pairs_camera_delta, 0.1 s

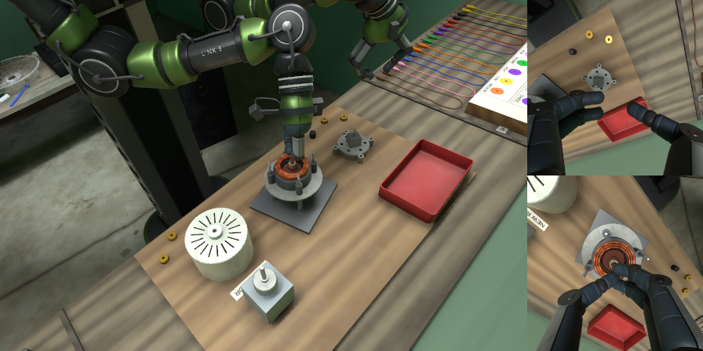R 66 -50 677, 6 59 81, -8 -80 59, 0, tips 0 -4 142, 12 6 145, -12 1 144. L 260 -234 751, 11 65 75, 97 -23 5, 28, tips 0 23 130, 12 -22 131, -12 -22 131. Base. Camera 658, -11 -65 -75

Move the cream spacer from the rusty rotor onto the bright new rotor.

R: position x=+0 y=+2 z=+2 rotation rx=+0.0 ry=-0.1 rz=+0.0 grip=+17 thumb thumb_x=+0 thumb_y=-15 thumb_z=+3 index index_x=+0 index_y=+12 index_z=+1 middle middle_x=+0 middle_y=+16 middle_z=+2 | L: position x=+0 y=+0 z=+0 rotation rx=+0.1 ry=+0.0 rz=+0.0 grip=-1 thumb thumb_x=+0 thumb_y=+0 thumb_z=+0 index index_x=+0 index_y=+1 index_z=+0 middle middle_x=+0 middle_y=+1 middle_z=+0 | base forward=+0 left=+0 turn_left=+0.0
